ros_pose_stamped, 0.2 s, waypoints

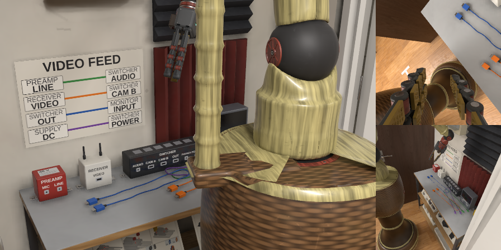R 494 165 1188, -38 31 -87, 84 -28 -46, 37. Camera -718 362 1498, 92 -18 -36, -19 -98 0
pose: {position: {x: 0.4942, y: 0.1648, z: 1.1877}, orientation: {x: -0.797, y: -0.550, z: 0.070, w: 0.242}}
gripper: {position: 0.0369}

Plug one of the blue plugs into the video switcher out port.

pose: {position: {x: 0.5155, y: 0.2256, z: 1.1909}, orientation: {x: -0.732, y: -0.649, z: 0.035, w: 0.203}}
